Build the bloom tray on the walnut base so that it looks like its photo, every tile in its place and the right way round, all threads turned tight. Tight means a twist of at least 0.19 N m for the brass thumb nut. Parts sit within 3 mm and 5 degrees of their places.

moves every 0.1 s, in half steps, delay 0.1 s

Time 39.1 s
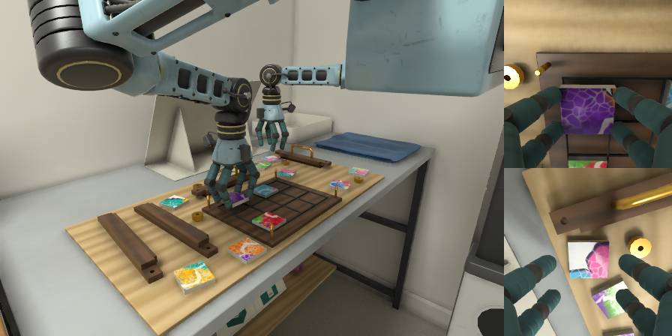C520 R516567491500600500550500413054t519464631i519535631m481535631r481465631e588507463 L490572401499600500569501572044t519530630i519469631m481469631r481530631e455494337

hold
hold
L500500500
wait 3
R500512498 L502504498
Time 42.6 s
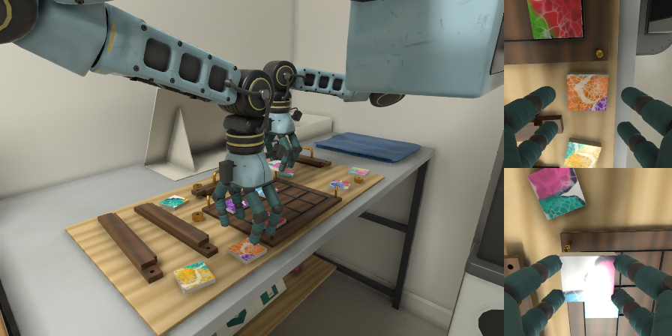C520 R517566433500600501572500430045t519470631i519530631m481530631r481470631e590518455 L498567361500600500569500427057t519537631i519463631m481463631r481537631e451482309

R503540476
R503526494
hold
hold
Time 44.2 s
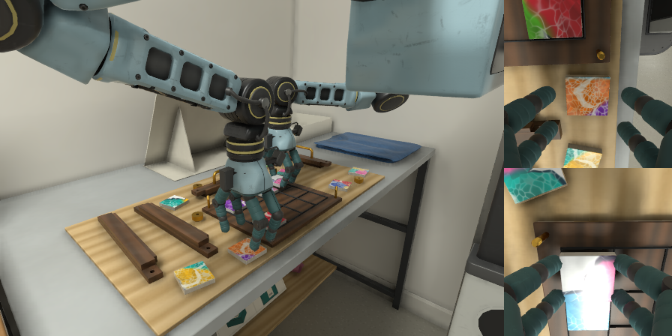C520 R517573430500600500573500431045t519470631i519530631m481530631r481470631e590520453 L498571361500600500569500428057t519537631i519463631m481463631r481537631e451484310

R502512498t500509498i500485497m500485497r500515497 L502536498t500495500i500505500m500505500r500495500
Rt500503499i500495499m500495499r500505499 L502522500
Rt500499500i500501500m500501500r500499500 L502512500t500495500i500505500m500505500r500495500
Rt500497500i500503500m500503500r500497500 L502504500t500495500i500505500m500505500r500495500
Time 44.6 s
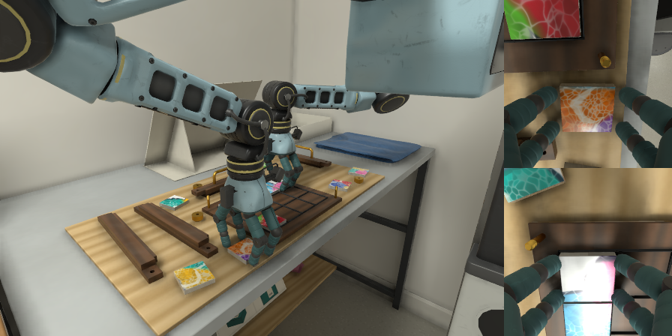C520 R517576430500600500573500431046t519469631i519531631m481531631r481469631e590521452 L498578361500600500569500428050t519533631i519467631m481466631r481533631e452488312

R502496500t500495500i500505500m500505500r500495500 Li500505500m500505500r500495500
R502480500t500494500i500506500m500506500r500495500 Lt500500501i500501500m500501500r500499500
R506458501t500496500i500504500m500504500 Lt500495500i500509499m500508499r500492499
R530434504500498500500t500499500 Lt500490498i500517497m500516497r500484497
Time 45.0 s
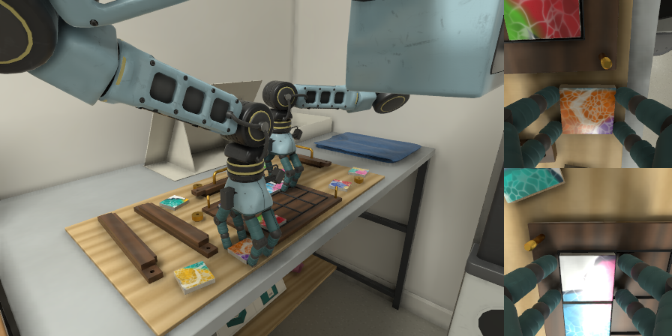C520 R517574430500600500572500431057t519463631i519536631m481536631r481464631e590520453 L498578361500600500569500428047t519531631i519468631m481468631r481532631e452488312

R564424505500494500500 L502498498t500487497i500522495m500521495r500480495
R608442509500488500500 L502482498500500502500t500487497
R640468510500482498500 L504458502
R654490512500480498500 L503428523
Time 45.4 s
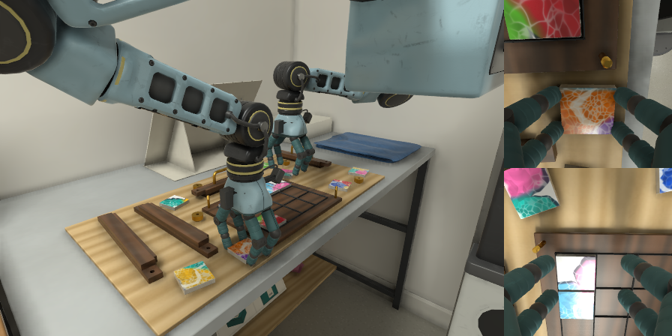C520 R529563431499600500575501434058t519463631i519537631m481537631r481463631e604515458 L498577361500600500569500428044t519530631i519469631m481469631r481530631e451487311

R652498512500480498500 L504416549500498500500
R632506509498484498500 L504432587
R606512508498488496500 L504460617500496500500
R570522504 L504484639500496500500e509500630
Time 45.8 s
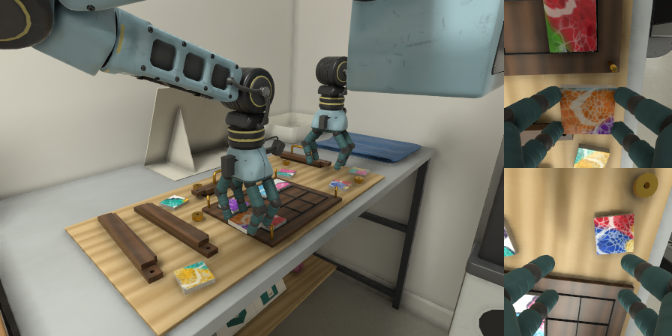C520 R553563434499600500582501443058t519463631i519537631m481537631r481463631e627502460 L498564371500600500570500428044t519530631i519469631m481469631r481530631e450483321

R540526503 L505494646500496500500e519504629
R516520498 L505498644500496500500e528506620
R506510499500500500500 L506502636502496500500e536508609
L505518613e536516587
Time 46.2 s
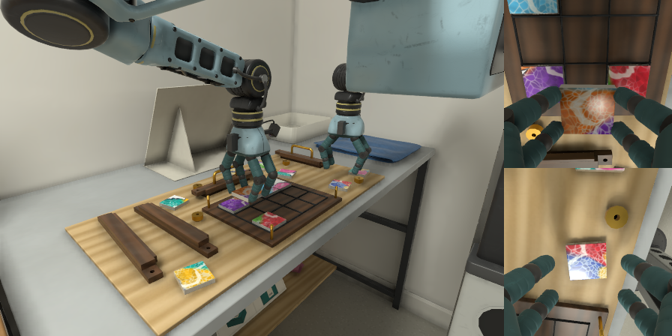C520 R560566434500600500583500444058t519463631i519537631m481537631r481463631e631499460 L498563393500600499571499430044t519530631i519469631m481469631r481530631e453483338

L504536585504498500500
L500544548
L499540522
L498526504
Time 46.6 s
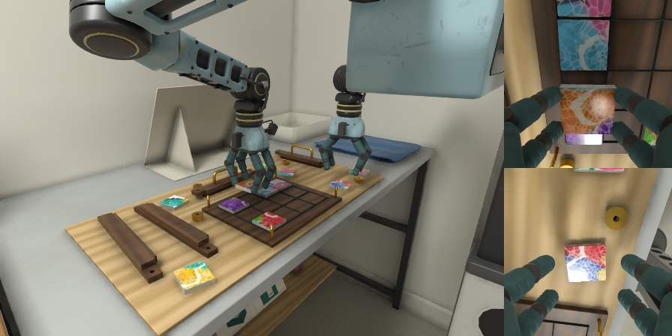C520 R561567434500600500583500444058t519463631i519537631m481537631r481463631e631499460 L499569411500600499572499431044t519530631i519469631m481469631r481530631e459488352

hold
L500504496
hold
hold
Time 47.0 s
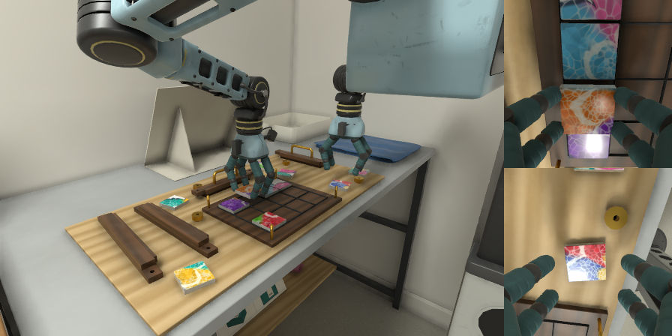C520 R560567434500600500583500444058t519463631i519537631m481537631r481463631e631499460 L499572411500600500572500431044t519530631i519469631m481469631r481530631e459489352

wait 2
R498498496
hold
R498500496
hold
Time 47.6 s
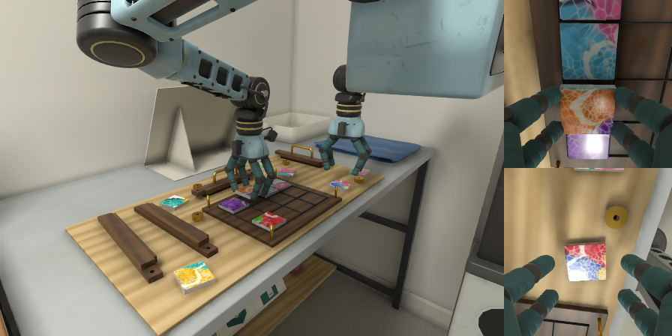C520 R560567434500600500583500444058t519463631i519537631m481537631r481463631e631499460 L499572411499600500572500431044t519530631i519469631m481469631r481530631e459489352

hold
hold
R498512498500496500500 L500504496
R496526496500494500500 L500510496
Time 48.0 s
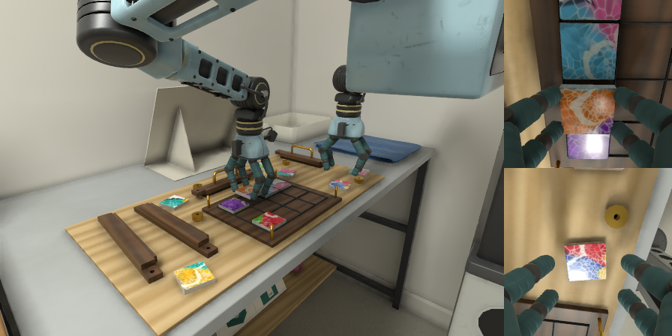C520 R560567434500600500583500445058t519463631i519537631m481537631r481463631e631500460 L499572411499600500572500431044t519530631i519469631m481469631r481530631e459489352

R496540496500492500500 L500514496500498500500
R496546496500492500500 L500516496
R498544498 L500514496
R500536498t500505500i500495500m500495500r500505500 L500514498t500491498i500515496m500515497r500486497
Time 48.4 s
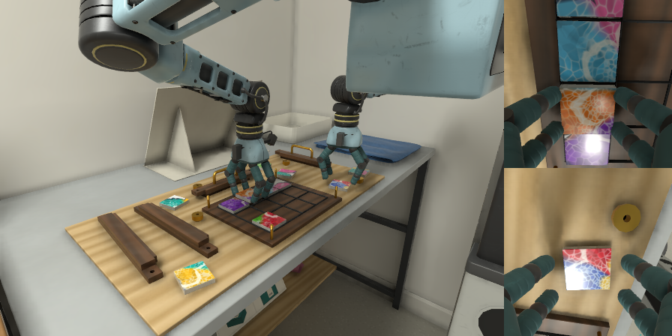C520 R559574434500600499586499448058t519463631i519537631m481537631r481463631e630503459 L499574411500600500573500432044t519530631i519469631m481469631r481530631e460490352

R500522498 L500508498t500497499i500505499m500505499r500495499
R500512498t500505500i500495500m500495500r500505500 Lt500501500i500499500m500499500r500501500
Rt500505500i500495500m500495500r500505500 Lt500503500i500497500m500497500r500503500
Ri500495500m500495500r500505500 L500496498t500505500i500495500m500495500r500505500
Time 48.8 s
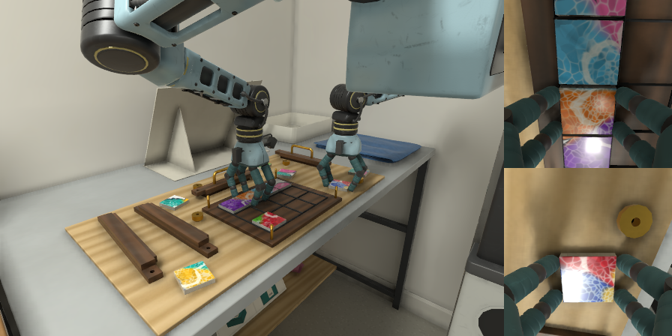C520 R559578434500600499586500449049t519468631i519533631m481533631r481467631e629505458 L499576411499600500573500432047t519531631i519468631m481468631r481531631e460491352

Rt500504500i500493499m500493499r500508499 L500480498t500506500i500495500m500495500r500506500
Rt500509498i500485497m500486497r500515497 L496460498500496500500t500504500r500504500
Rt500513497i500479495m500480495r500521495 L482446498500472500500i500498500m500498500
R500498496 L462442498500442498500
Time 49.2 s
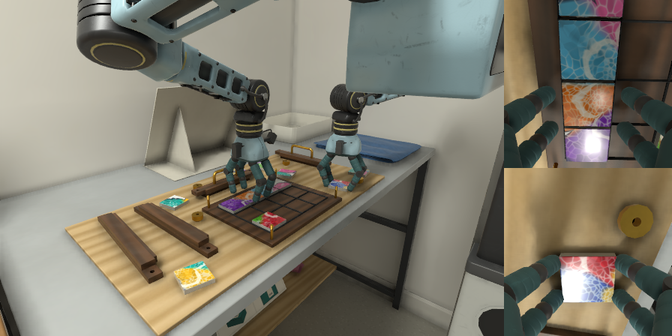C520 R559578434500600500586500449045t519469631i519531631m481531631r481469631e629505458 L498572411499600500574500433058t519537631i519463631m481463631r481536631e460489352

R500480496 L446456498500406498500
R497456494502494500500 L438472499500382500500
R480434480502470500500r500519495 L438488497500370500500
R461428459500438500500 L442494497500366500500
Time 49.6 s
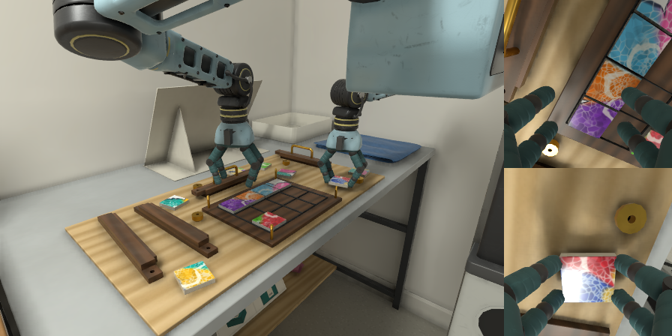C520 R559574433500600500587500451045t519470630i519531631m481530631r481470631e630504458 L489565411500600500599500483058t519537631i519463631m481463631r481537631e456486346

R444444443500406500500 L444498497500364500500
R437468436500384500500 L446500498500364500500
R437488436500372500500 L448500498500364502500
R439496438500368500500 L448500498500364502500
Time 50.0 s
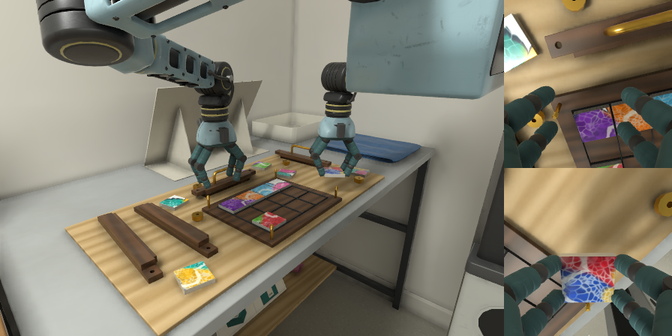C520 R548565423500600500599500515045t519470630i519531631m481530631r481470631e615511460 L478564411501600500573500569058t519537631i519463631m481463631r481537631e455489341

R443498441500368500500 L450498498500364502500e497504488
R444498443500368500500 L448498498500364500500e497502488
R446498445500368500500 L448500498500364500500
R448498446498368502500 L446500498500366500500
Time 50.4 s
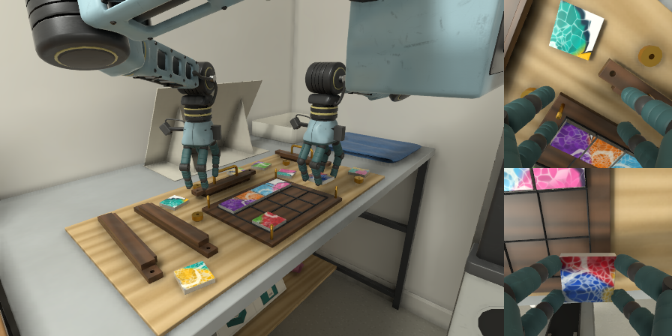C520 R538565413501600501558499582045t519470630i519531631m481530631r481470631e598514459 L469564410501600500499500600058t519537631i519463631m481463631r481537631e454489338

R446498443498368502500 L446500498500372502500
R444498443498368502500 L444500497500382502500
R441498439500370500500 L448502498500398502500
R439502436500374500500 L452504498502416502500
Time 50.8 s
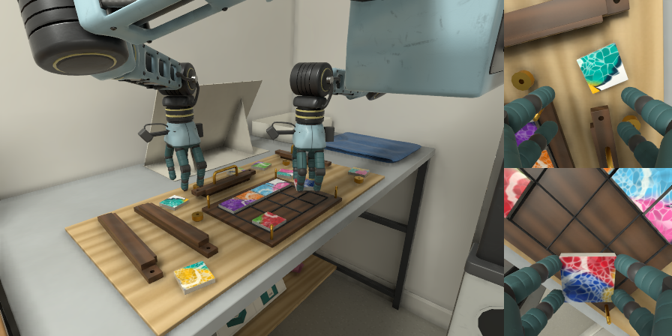C520 R530565404500600500491500600045t519470630i519531631m481530631r481470631e585513459 L460565410500600500438501578058t519537631i519463631m481463631r481537631e454491337

R439510438500388502500 L464508500502442500500
R446522445498408502500 L476512499502464500500
R464530462498442502500 L488510499
R484534480 L496506500500494502500
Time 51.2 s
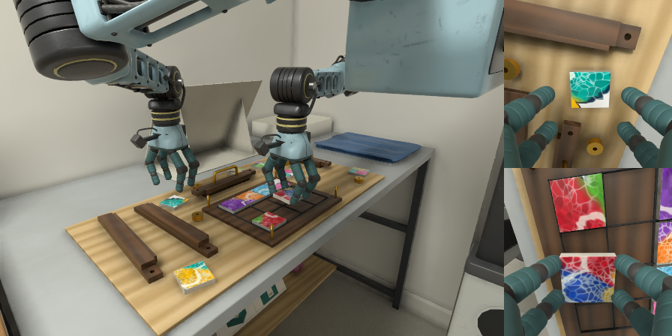C520 R519568394501600501432500574045t519470630i519531631m481530631r481470631e568510453 L454566410501600500415500552058t519537631i519463631m481463631r481537631e454492336

R497524494
L504498500
hold
hold
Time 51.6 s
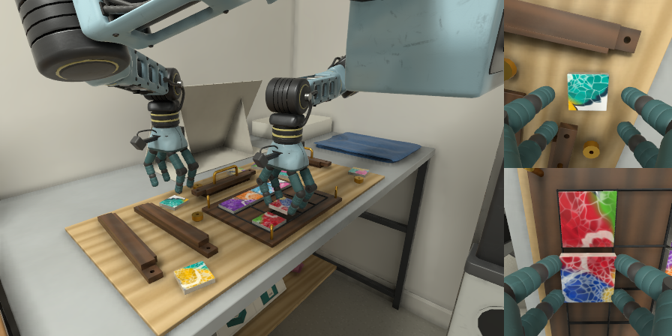C520 R518572392500600500428500569045t519470630i519531631m481530631r481470631e566510451 L453567410500600500414500551058t519537631i519463631m481463631r481537631e454492336

hold
hold
hold
R504498500 L504498500
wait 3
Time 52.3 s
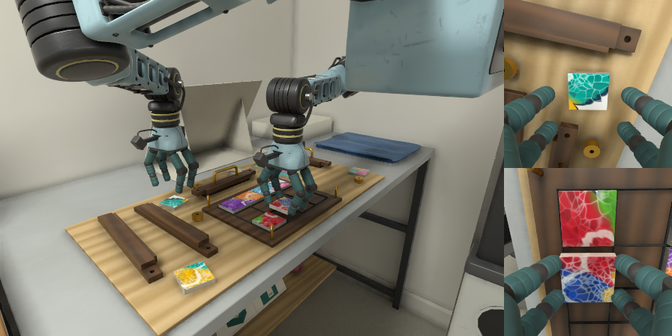C520 R518572393500600500428500569045t519470630i519531631m481530631r481470631e566510451 L453567410500600500414500551058t519537631i519463631m481463631r481537631e454492336

R502506500500498500500 L502512500
R502512500 L502526500
R502516500 L502542498500502500500
R502516500 L500546498
R502516498 L502544498
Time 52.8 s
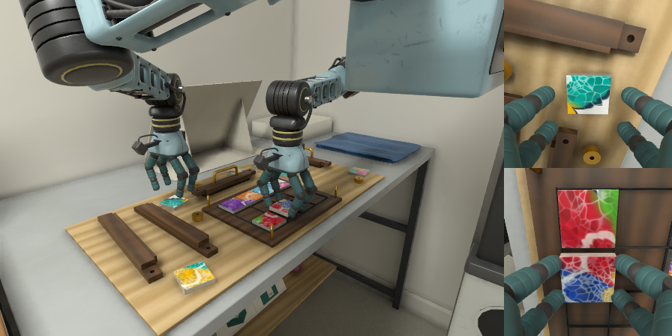C520 R518574393500600500427500569045t519470630i519531631m481530631r481470631e567511451 L453572410500600500414500552058t519537631i519463631m481463631r481537631e456495337

R502514498t500509499i500485497m500485497r500514497e505510495 L502536498t500495500i500505500m500505500r500495500
Rt500503499i500495499m500495499r500505499 L502524498
Rt500499500i500501500m500501500r500499500 L502512498t500495500i500505500m500505500r500495500
Rt500497500i500503500m500503500r500497500 L502504500t500495500i500505500m500505500r500495500
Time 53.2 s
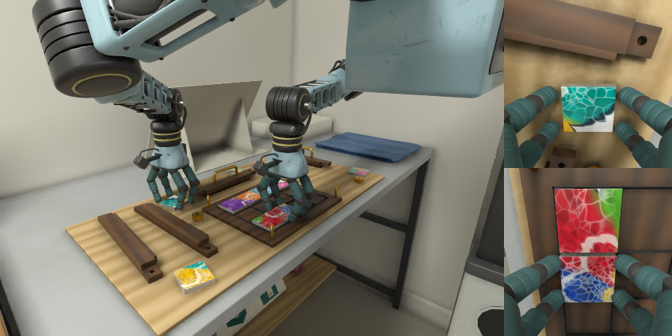C520 R518576392500600500427500569046t519469631i519531631m481531631r481469631e567512450 L453578410500600500415500552050t519533631i519466631m481466631r481533631e457497338

R502498500t500495500i500505500m500505500r500495500 Li500505500m500505500r500495500
R502482500t500495500i500505500m500505500r500495500 Lt500498500
R501462506500502500500 Lt500493499i500514498m500513498r500488498
R498444530500510500500i500502500 Lt500488497i500521495m500521495r500481495
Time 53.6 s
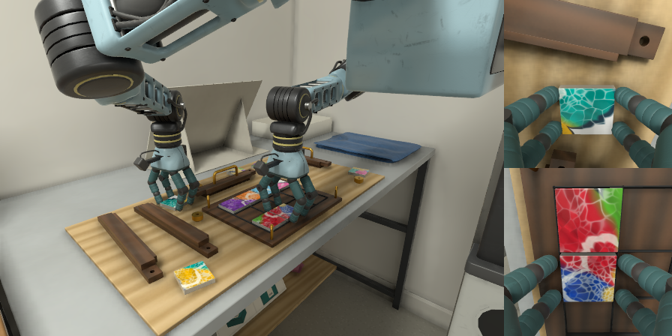C520 R518574393500600500427500569056t519464631i519536631m481536631r481464631e567511451 L453578410500600500415500552047t519531631i519467631m481468631r481531631e457497338

R493438562500520500500 L502498500i500522494m500521494r500481495
R488452601500538500500 L500482500
R487474631500554498500 L504462500500502500500i500521495
R486490649500568498500 L524436501500510500500i500520495m500520495
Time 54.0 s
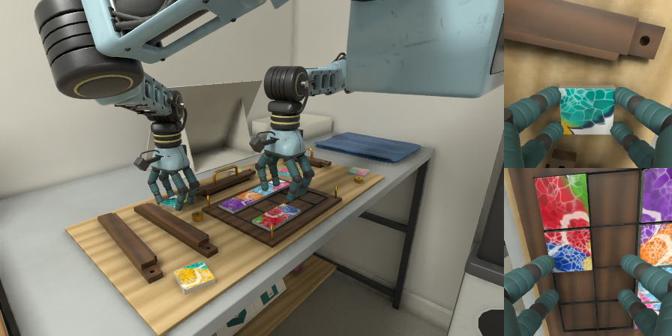C520 R516565404500600500438500579058t519463631i519537631m481537631r481463631e573506458 L453577410500600500415500552044t519530630i519469631m481469631r481530631e456496338

R486496655502578500500 L552426500500520500500
R486498657502584500500 L587440500500540500500
R484500657502588500500 L615464499500558500500
R484500655502586500500 L631484499498576500500
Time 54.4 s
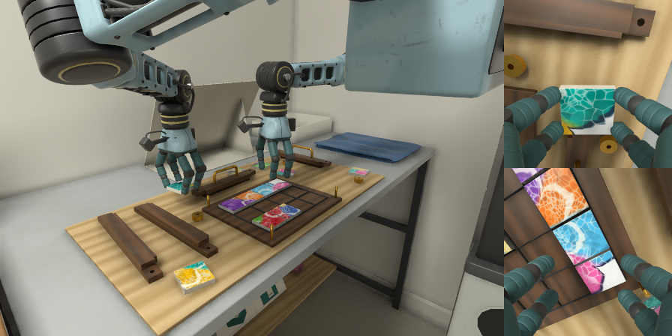C520 R513564428500600499474501597058t519463631i519537631m481537631r481463631e581503463 L461567410500600500421500561044t519530630i519469631m481469631r481530631e455493336

R484500655502582500500 L639494500498586500500e511498540
R485498645502574500500 L641498500498596500500
R486498635502564500500 L639500500498600498500
R489500613502548500500 L639500498500602498500
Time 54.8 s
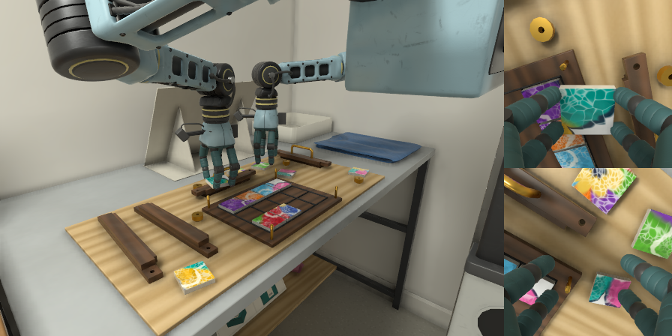C520 R510565458501600499529501596058t519463631i519537631m481537631r481463631e585501466 L487565411499600500467500594044t519530630i519469631m481469631r481530631e457492344

R491504592504534500500 L639500498500602498500
R493510562504520502500 L639498498500600498500
R496514538504512502500 L637498498500594500500
R498512516 L633500500500584500500
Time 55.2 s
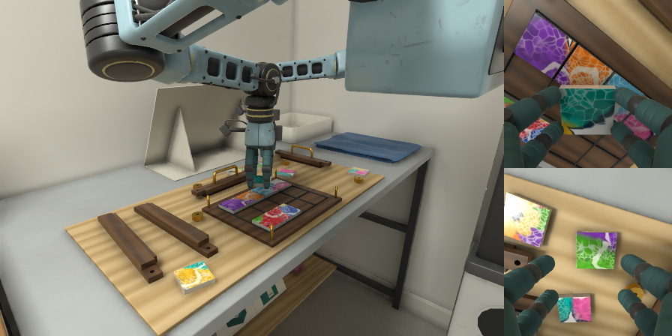C520 R508565473500600499547500588058t519463631i519537631m481537631r481463631e584500466 L508565411500600500520500598044t519530630i519469631m481469631r481530631e462493353

L627502499500572498500
L607514498500556498500
L585524498500540498500
L551532498
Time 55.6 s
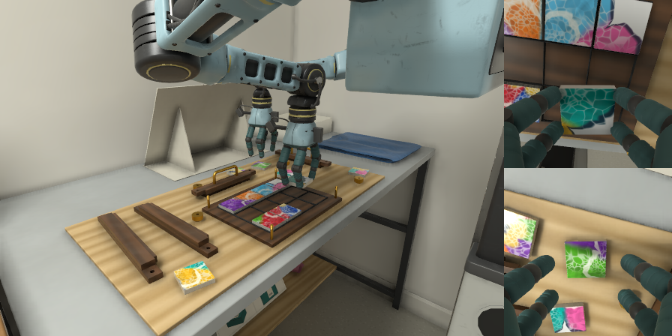C520 R508567475500600500549500587058t519463631i519537631m481537631r481463631e583500466 L530566412500600500562501579044t519530630i519469631m481469631r481530631e472495365

L525530497
L506520497
hold
hold
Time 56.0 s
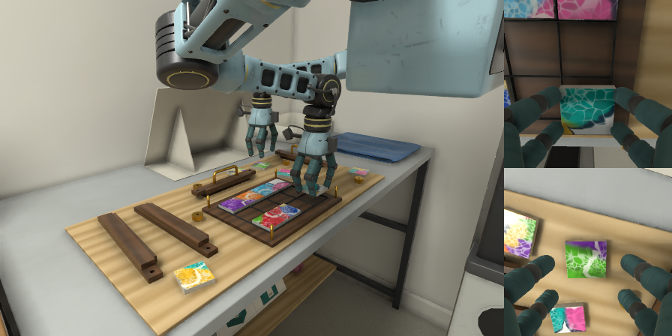C520 R508567475500600500549500587058t519463631i519537631m481537631r481463631e583500466 L537571412500600500569500573044t519530630i519469631m481469631r481530631e477498368

R500498498
L500500498
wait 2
R498498496 L498500496
L496500496
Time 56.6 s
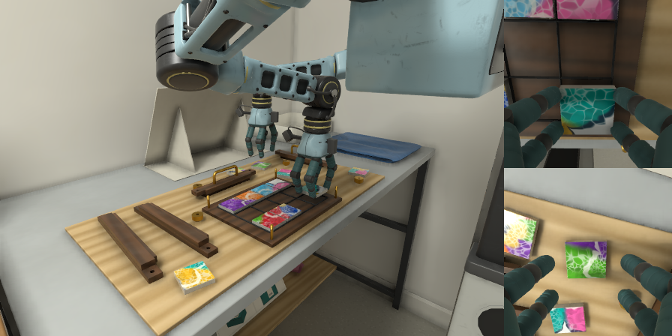C520 R508567475500600500549500587058t519463631i519537631m481537631r481463631e583500466 L536572412500600500569500573044t519530630i519469631m481469631r481530631e477498368

R498496496
hold
hold
hold
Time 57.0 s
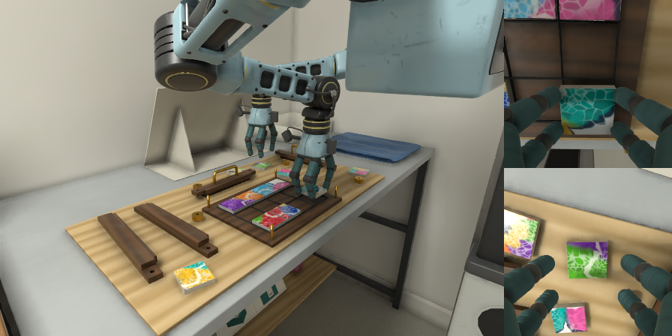C520 R507567475500600500549500587058t519463631i519537631m481537631r481463631e583500466 L536572412500600500569500573044t519530630i519469631m481469631r481530631e476498368

R500512496 L500504498500502500500
R500526496 L502510498500504500500
R500542496 L502516498
R500548498500498498500 L500516498
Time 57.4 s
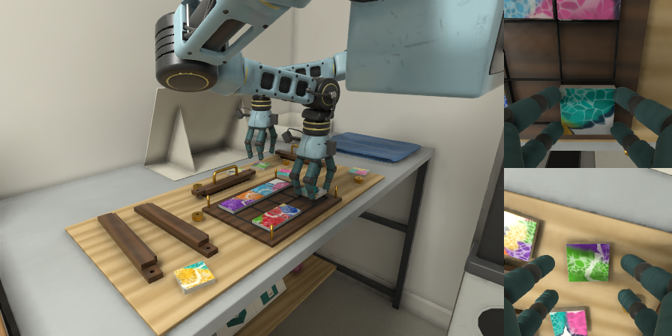C520 R507570475500600500549500587058t519463631i519537631m481537631r481463631e583501465 L536573412500600500570500572044t519530630i519469631m481469631r481530631e477498368

R500544498 L500514496
R500536496t500505500i500495500m500495500r500505500 L500512496t500491499i500515497m500515497r500486497
R500522496 Lt500497499i500505499m500505499r500495499
R500512496t500505500i500495500m500495500r500505500 Lt500501500i500499500m500499500r500501500
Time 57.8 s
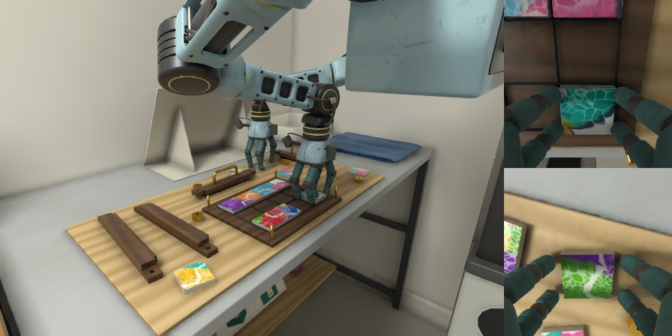C520 R507578475501600500548500588051t519466631i519534631m481534631r481466631e580504463 L536576412500600500570500572045t519530630i519469631m481469631r481530631e477500368

Rt500505500i500495500m500495500r500505500 L500500498t500503500i500497500m500497500r500503500
Ri500495500m500495500r500505500 L500498498t500505500i500495500m500495500r500505500
Rt500504500i500493499m500493499r500507499 L498480498t500506500i500495500m500495500r500506500
Rt500508498i500485497m500486497r500514497 L495460493500498500500t500504500
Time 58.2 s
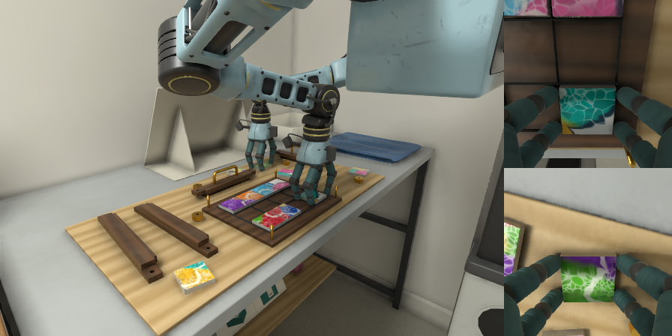C520 R507578475500600500548500588047t519469631i519532631m481532631r481468631e580504463 L536575412500600500570500572055t519535630i519464631m481465631r481535631e477499368

Rt500513497i500479495m500480495r500521495 L475442473500490500500i500498500m500498500r500502500
R502498498r500520495 L452438444500478500500
R500482496 L423454414500462500500
R501462492 L404476390500446500500
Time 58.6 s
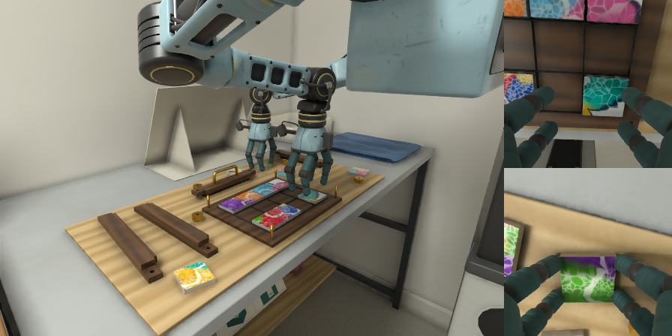C520 R507578475500600500548500588045t519470630i519531631m481530631r481470631e580504463 L531566406500600501564499577058t519537630i519463631m481463631r481537631e472496365

R497436473500502500500 L394492377498432500500
R496424449500504500500e509488509 L390498372498422500500
R492438414500506500500 L390500370498416502500
R489464386500508500500 L390500372498414502500e459470316
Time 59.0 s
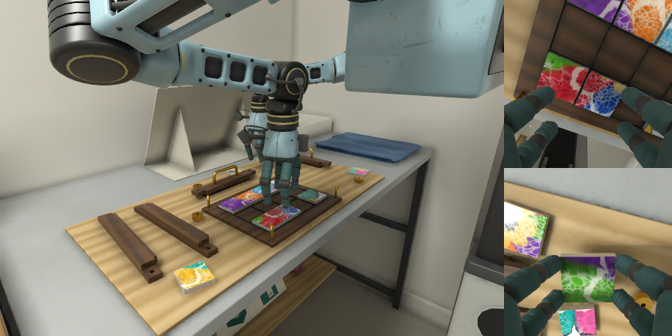C520 R507567468500600500550500587045t519470630i519531631m481530631r481470631e583502465 L510564383501600501522498598058t519537630i519463631m481463631r481537631e454492334

R487486368498510500500 L388500376496414502500e480460308
R486496361498512500500 L385500382496418500500e506454309
R486498361498514500500 L384502390498426500500e530452316
R488498364500514500500 L389502396498436502500
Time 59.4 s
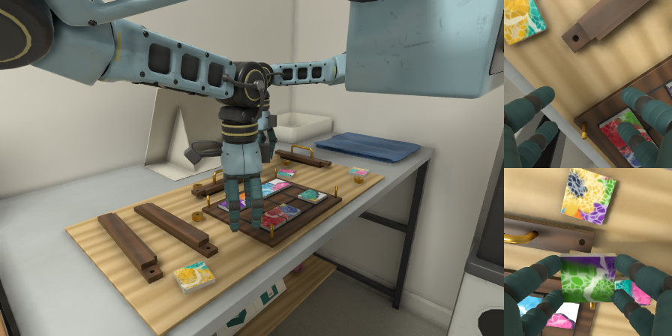C520 R504565447500600500555500584045t519470630i519531631m481530631r481470631e580504463 L493564365501600501479499598058t519537630i519463631m481463631r481537631e452487308

R488498364500514500500 L415502401498450502500
R488500364498514500500 L442504409498464502500
R488500364498514500500 L466510432498476502500
R490498364498514500500 L479514457
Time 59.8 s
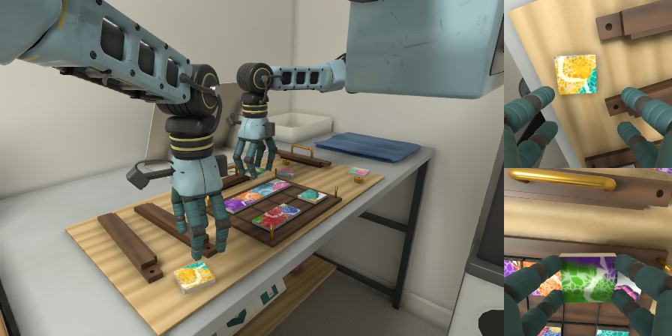C520 R502565420500600500563500578045t519470630i519531631m481530631r481470631e570510455 L478565347500600501450500587058t519537630i519463631m481463631r481537631e463478279

R489500368500512500500 L490512481
R488504376500510500500 L497506492
R490512394500508502500
R494522417
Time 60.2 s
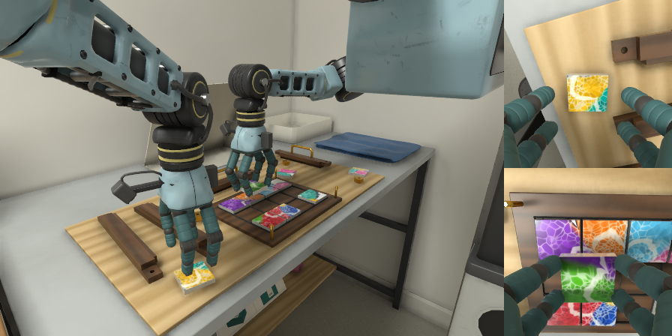C520 R499566398501600501568499573045t519470630i519531631m481530631r481470631e560513444 L477567344500600500448500586058t519537630i519463631m481463631r481537631e465478277

R500530450e488522462
R501532476
R503522492498500500500
hold
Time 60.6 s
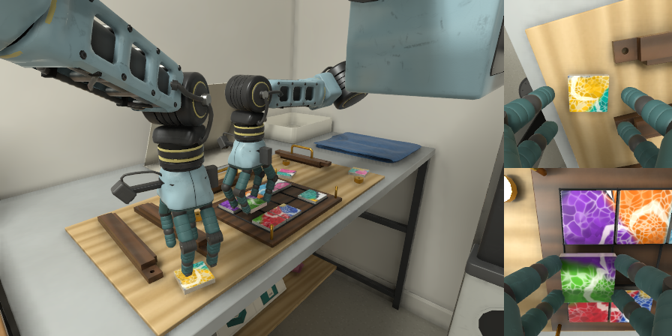C520 R499571392500600500569500573045t519470630i519531631m481530631r481470631e559516439 L477567344500600500448500586058t519537630i519463631m481463631r481537631e465478277

hold
hold
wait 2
R504500502 L504498502
R505500505 L505498505
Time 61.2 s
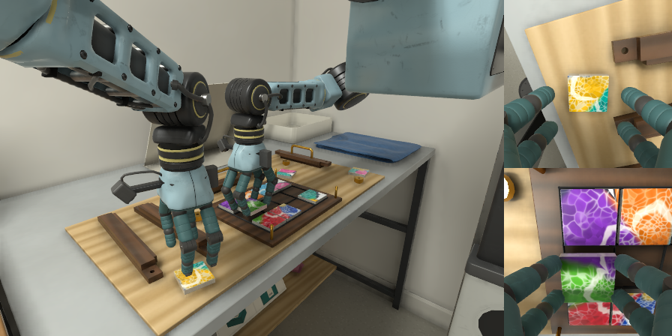C520 R499572392500600500569500573045t519470630i519531631m481530631r481470631e559516439 L477567344500600500448500586058t519537630i519463631m481463631r481537631e464478277

hold
hold
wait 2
R500504498t500511498i500482496m500482496r500518496
R498510498t500510498i500483496m500484496r500516496
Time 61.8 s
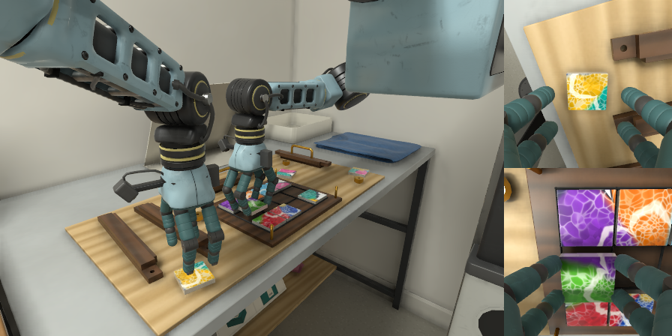C520 R499572392500600500569500573045t519470630i519531631m481530631r481470631e560516439 L477567345500600500448500586058t519537630i519463631m481463631r481537631e464478278

R500514500t500509499i500484497m500485497r500515497
R502516500i500485497r500514497
R502516500t500508498i500486497m500486497
R502512500t500506499i500490498m500490498r500510498
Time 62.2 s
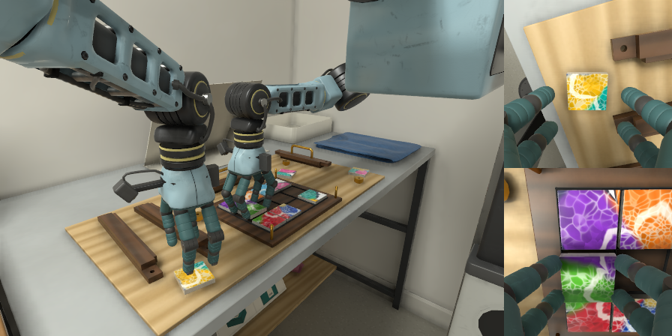C520 R499574392501600500569500573045t519470631i519531631m481531631r481470631e560517438 L477567345500600500448500586058t519537630i519463631m481463631r481537631e464478278

R502506500t500502500i500496500m500497500r500503500
Rt500499500i500501500m500501500r500499500
Rt500497500i500503500m500503500r500497500
Rt500495500i500505500m500505500r500495500
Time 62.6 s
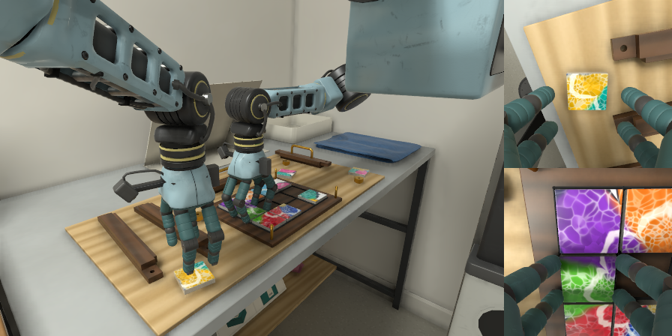C520 R499576392501600500569500573048t519468631i519532631m481532631r481468631e560517438 L477567345500600500448500586058t519537630i519463631m481463631r481537631e464478278

Rt500495500i500505500m500505500r500495500
Ri500503500
Rm500502500r500498500
hold
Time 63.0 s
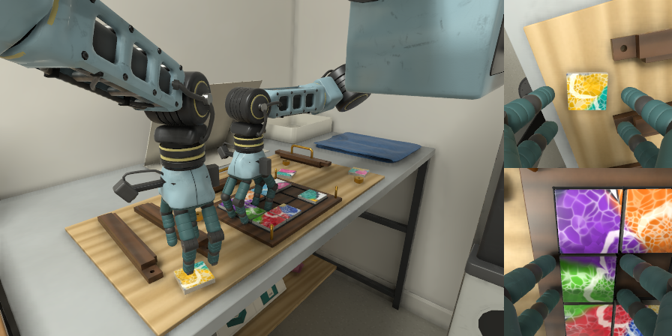C520 R499576392501600500569500573058t519463631i519537631m481537631r481463631e560517438 L477567345500600500448500586058t519537630i519463631m481463631r481537631e464478278

hold
R502496500
R502480500
R502456502500504502500
R500426514500518502500
R498408534500540500500
